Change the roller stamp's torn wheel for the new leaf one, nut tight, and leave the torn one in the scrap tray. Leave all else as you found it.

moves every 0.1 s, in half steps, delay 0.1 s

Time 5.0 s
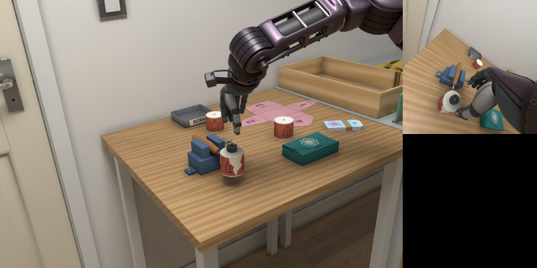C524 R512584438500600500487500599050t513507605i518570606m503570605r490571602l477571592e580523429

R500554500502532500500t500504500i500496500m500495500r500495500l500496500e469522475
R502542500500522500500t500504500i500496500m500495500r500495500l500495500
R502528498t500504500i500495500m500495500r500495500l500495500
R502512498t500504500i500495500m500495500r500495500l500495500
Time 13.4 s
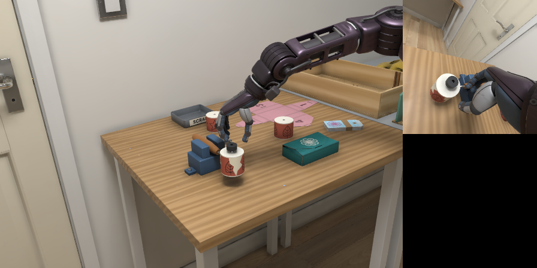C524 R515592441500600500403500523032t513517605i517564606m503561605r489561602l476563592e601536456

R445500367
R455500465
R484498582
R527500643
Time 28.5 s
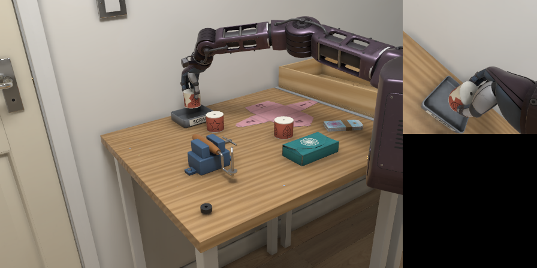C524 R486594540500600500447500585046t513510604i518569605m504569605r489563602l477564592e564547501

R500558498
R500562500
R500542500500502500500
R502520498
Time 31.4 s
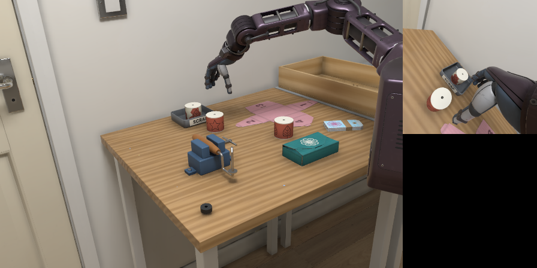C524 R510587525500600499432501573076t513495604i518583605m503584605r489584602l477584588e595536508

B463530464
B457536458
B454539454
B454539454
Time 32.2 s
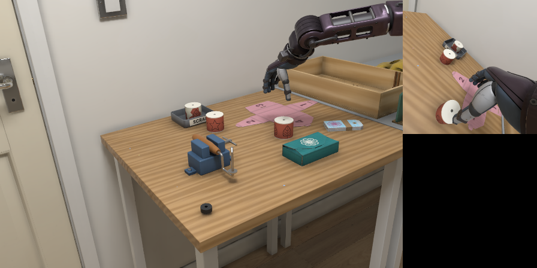C524 R551585499500600500450500586076t513495604i518583605m503584605r489584602l477584588e630536465

hold
hold
hold
hold
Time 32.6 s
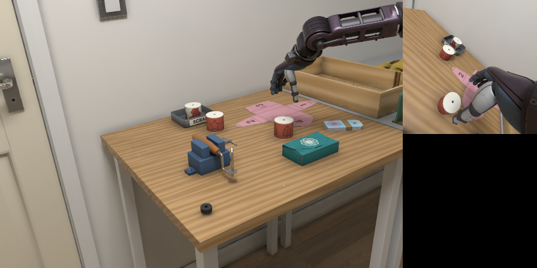C524 R553586499500600500451500587076t513495604i518583605m503584605r489584602l477584588e631536464

hold
hold
hold
R500518498
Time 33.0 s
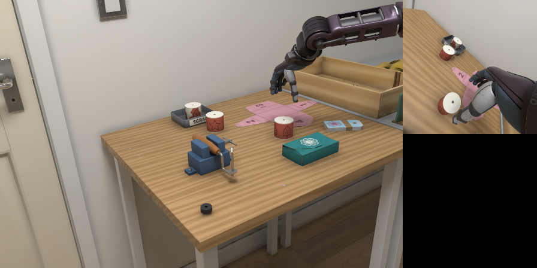C524 R552586499500600500451500587076t513495604i518583605m503584605r489584602l477584588e631536464

R502534498
R502530498
hold
R500500498
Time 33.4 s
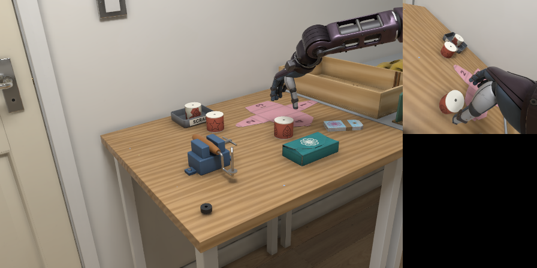C524 R553591499500600500451500587076t513495604i518583605m503584605r489584602l477584588e631538464

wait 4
R500498498
hold
hold
R500526500t500505500i500495500m500495500r500496500l500496502
R498554500
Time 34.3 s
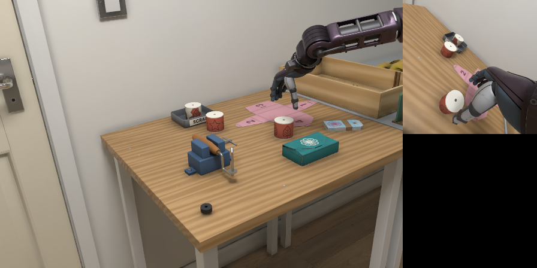C524 R553593499500600500451500587074t513496605i518582605m503583605r489583602l477583588e631539465

R498570500t500505500i500496500m500495500r500496500l500496502
R498564498t500505500i500496500m500495500r500496500l500496502
R500548496t499505500i500496500m500495500r500496500l500496502
R500530496t500505500i500496500m500495500r500496500l500496501
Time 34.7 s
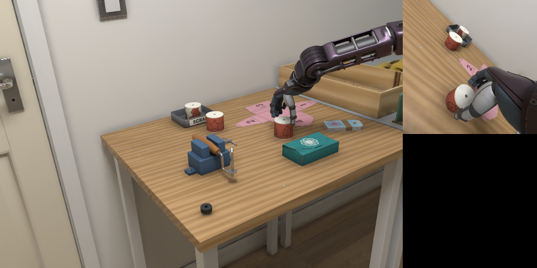C524 R552606499500600500451500587060t513503605i517575605m503576605r489577602l477577591e629545466

R500514498t500505500i500496500m500495500r500496500l500495501
Rt500505500i500496500m500495500r500496500l500495500
Rt500504500i500496500m500495500r500496500l500498499
Rt500504500i500495500m500495500r500495500
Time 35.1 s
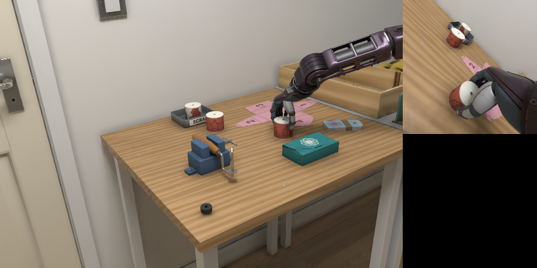C524 R553608499500600500451500587051t513507605i517571605m503570605r489572602l477569593e629546467

Rt500499500i500495500m500500499r500495500
Rt500503500i500499500m500499500r500494500l499497499
Rt500511500i500497500m500498500
Rt501519498i500494499m500495499
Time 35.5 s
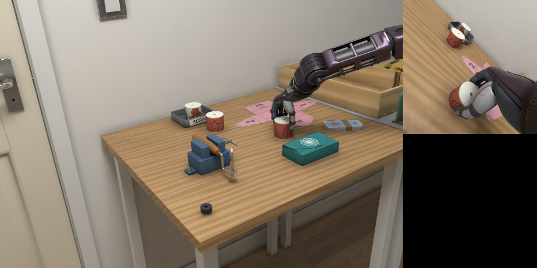C524 R553608499500600500451500587049t513508605i518569606m503570605r489566602l477567591e629546467

Rt501519498i500491499
Rt501518497i500489499m500493499r500498500l500499500
Rm500492499l500498500
R500480498
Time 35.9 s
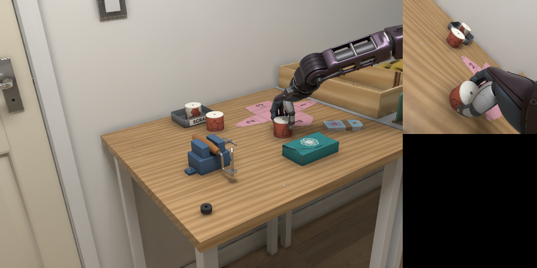C524 R553608499500600500451500587047t513510604i518570605m503570605r489564602l477565591e629546467

R500446498
R500416498500494500500
R500400496500482500500e518460488
R496396490500472500500e516458486
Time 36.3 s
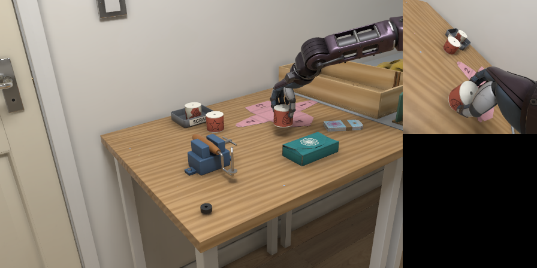C524 R553591499500600500444500583047t513510604i518570605m503569605r489564602l477564591e631540465

R487398478500466500500
R471420455500464500500
R454452431502464500500
R442480415502464500500
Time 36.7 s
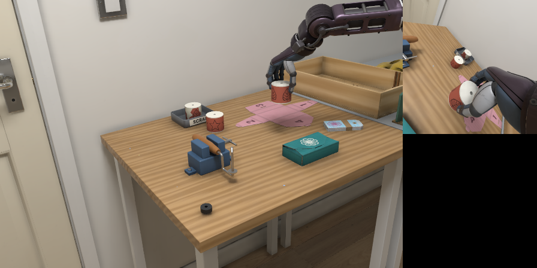C524 R546577489500600500425500566047t513510604i518570605m503569605r489564602l477564591e631534463

R438494408500464500500
R440498409500466500500
R440500409500464500500e456492491
R440500409498464500500e452492489
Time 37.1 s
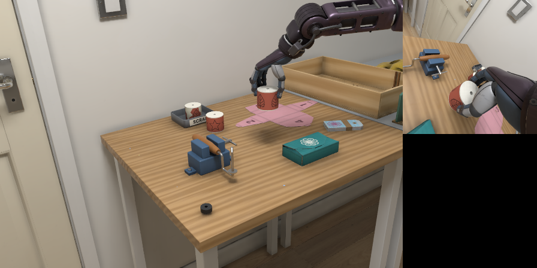C524 R533577471500600500411500545047t513510604i518570605m503569605r489564602l477564591e623532461

R440498409500464500500
R440498411500464500500
R440498409500464500500
R440500409500468500500
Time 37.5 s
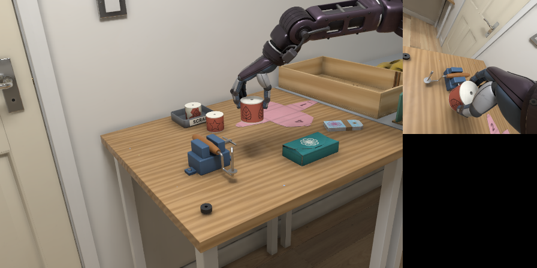C524 R521577452501600500402500521047t513510604i518570605m503569605r489564602l477564591e612532459

R440502409500474502500
R448512423500482502500e445500477
R463526445498490500500
R481528470
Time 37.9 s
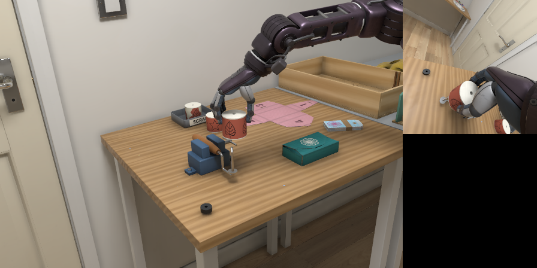C524 R512579439500600500400500510047t513510604i518570605m503569605r489564602l477564591e600532454

R494518486500500500500
hold
hold
hold
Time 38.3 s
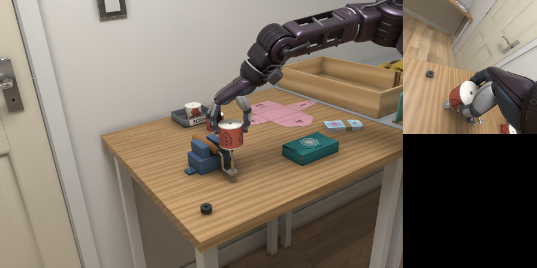C524 R511582438500600500400500510047t513510604i518570605m503569605r489564602l477564591e599533454

Rt499518498i499489499m501492499
hold
hold
R502500500
R502502500
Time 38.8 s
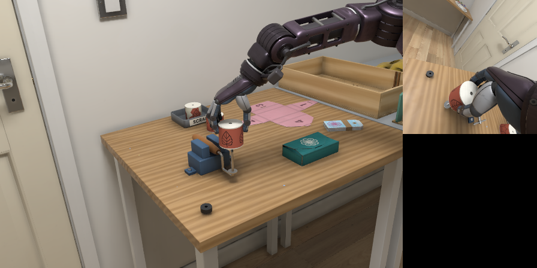C524 R511582438500600500400500510047t512510605i518569605m503569605r489564602l477564591e599533454

R502506498t502518497
R502510498
R500512498
R500512498
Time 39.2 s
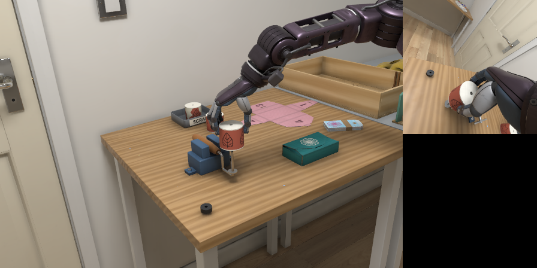C524 R511584438500600500400500510047t513510604i518569605m503569605r489564602l477564591e599534455

R500508496
hold
hold
hold
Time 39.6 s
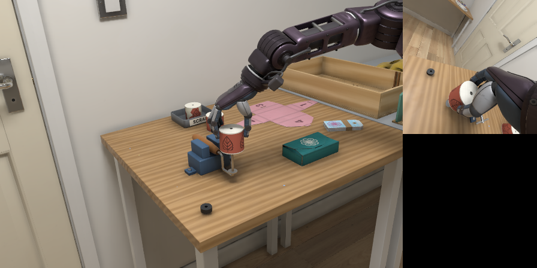C524 R511585438500600500400500510047t513510604i518569605m503569605r489564602l477564591e599535455

R500520498
R500542496
R500554496
R500554498
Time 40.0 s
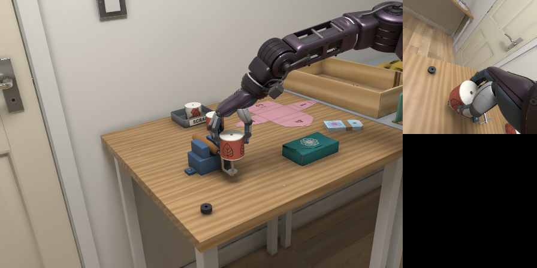C524 R511592438500600500400500510047t513510604i518569605m503569605r489564602l477564591e598538456

R500544496
R500532496
R500516496
R502506498
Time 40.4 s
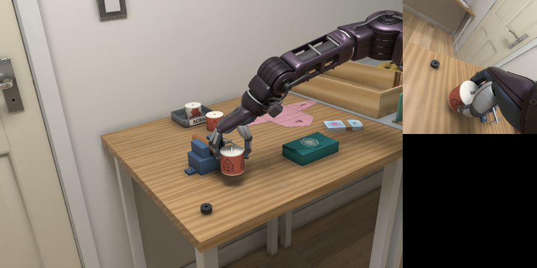C524 R511599438500600500400500510047t513510604i518569605m503569605r489564602l477564591e597541456

hold
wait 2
R500498496500502500500t500509499i500494499m500496499
Rt500499500i500499500m500499500
Rt500498500i500502500m500502500r500502500l500502500
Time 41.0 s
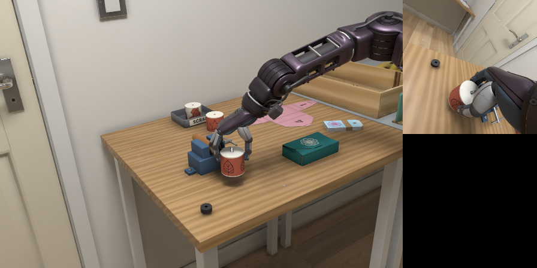C524 R511600438500600500401500510048t512509604i518570605m503570605r489564602l477564591e597541456

Rt500496500i500504500m500504500r500505500l500505500
R500498498500498500500t501492500i500508500m500508500r500514500l500511500
R500494498i500506500l500512499
R500468498t500496500i500503500m500503500e504478494
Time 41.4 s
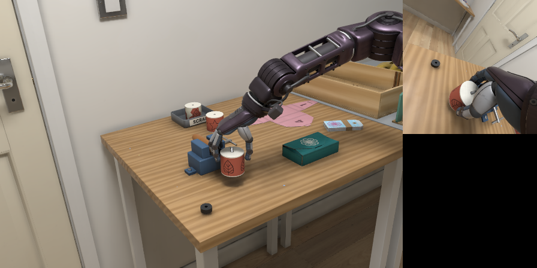C524 R511599438500600500400500510063t513502604i518577605m503577606r489575603l476576591e598541456

R498440494
R489432478t500501500
R475442457
R462466435500502500500
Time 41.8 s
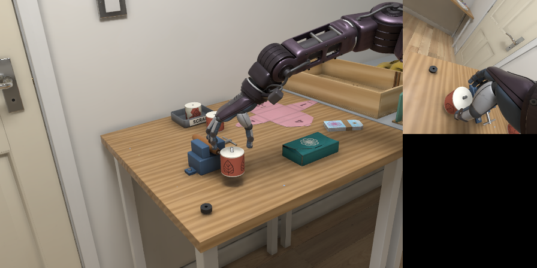C524 R509587434500600500400500510063t513501604i518578605m503577606r489578602l476579590e596535453

R452486419
R448498413502502500500
R450506415502502500500
R460532433500502500500
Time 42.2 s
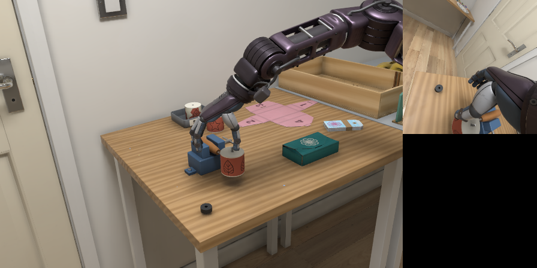C524 R499586417500600500401500511063t513501604i518578605m503577606r489578602l476579590e584533442

R473560451
R487568476500502502500e474542495
R496558490e486540506
R500532498
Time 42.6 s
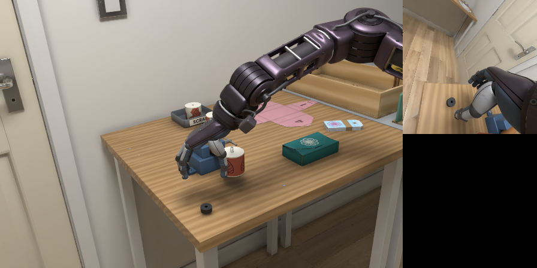C524 R495598411500600500401500513063t513501604i518578605m503577606r489578602l476579590e577540440

R502512500
hold
hold
hold
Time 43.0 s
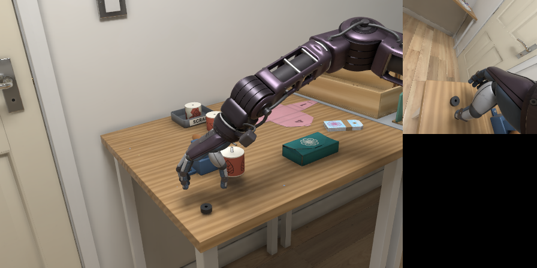C524 R495600411500600500401500512063t513501604i518578605m503577606r489578602l476579590e577541440

R500524498t500505500i500495500m500495500r500496500l500496501e496530508
R500548500e494548512
R502560500t500505500i500495500m500495500r500496500l500495501
R502554500t500505500i500495500m500495500r500496500l500494500
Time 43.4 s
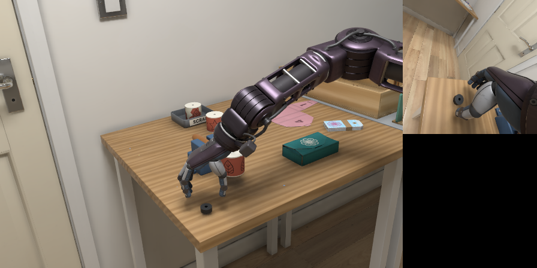C524 R495609411500600500401500512053t513507604i518572605m503572606r489573602l477573592e576548441

R502542498t500505500i500495500m500495500r500496500l500494500
R500526498t500505500i500495500m500495500r500495500l500495500e498528504
R500514498t500505500i500495500m500494500r500495500l500494500
R500504498500502500500i500495500m500494500r500495500l500494500
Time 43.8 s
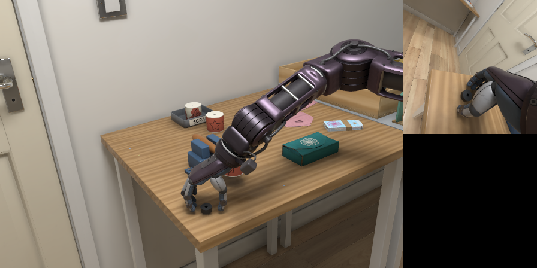C524 R495614411500600500401500512042t513512604i518566605m503566606r489568602l477566592e575553442

Rt500504500i500495500m500494500r500495500l500495500
Rt500504500i500495500m500494500r500495500l500495500
Rt500504500i500495500m500494500r500494500l500495500
Rt500504500i500495500m500494500r500494500l500495500
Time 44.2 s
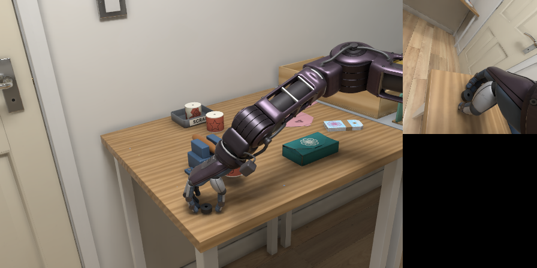C524 R495614411500600500401500513030t513516604i518560605m503558606r489562603l477559592e575553442

Rt500504500i500495500m500494500r500494500l500495500
Rt500504500i500495500m500494500r500494500l500495500
Rt500504500i500495500m500494499r500494500l500495500
Rt499505500i500495500r500494500l500495500
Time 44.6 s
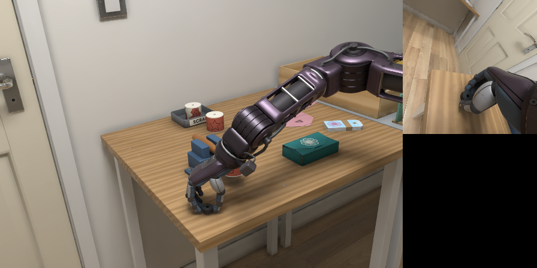C524 R495614411500600500401500513020t513520605i518554605m503552606r489554603l476553592e575553442

Rt499500500i500495500m500499499r500494500l500495500
R502482500r500494500l500495500
R502448500t500508498i500498499m500497499r500495499
R500416498500498500500t501515497i500497498m500496499
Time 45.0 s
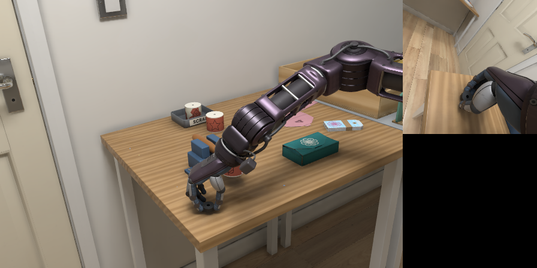C524 R495607412500600500401500513018t513520605i518551606m503551606r489546602l476547592e576551442

R500400498500496500500t501514497
R506398506500494500500t501511497i500495498
R514404520500492500500t501509498m501494498
R527428543500490500500
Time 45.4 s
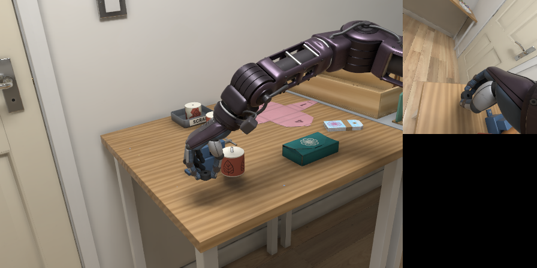C524 R497587414500600500400500508017t514522604i518552605m503552606r489546602l476547592e580541443

R540460571500490500500t500509498
R550488587500492500500
R554500591500492500500
R548510577500494500500
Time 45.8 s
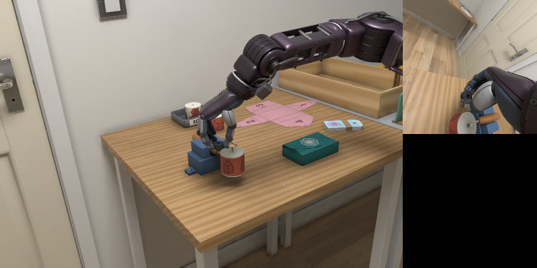C524 R506585430499600500400499503017t514522605i518552605m503552606r489546602l476547592e593541453

R533522553500496498500
R519526528t500511498
R508516510
Rt500511497
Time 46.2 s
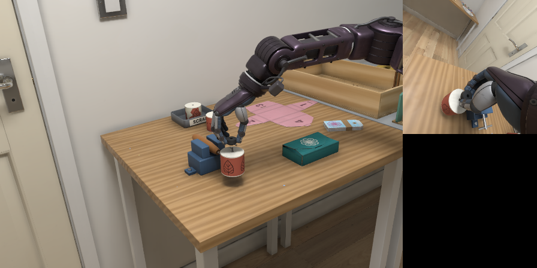C524 R511589438500600500400500501017t514522605i518552605m503552606r489546602l476547592e598545458

Rt500512497i499494499
hold
hold
hold
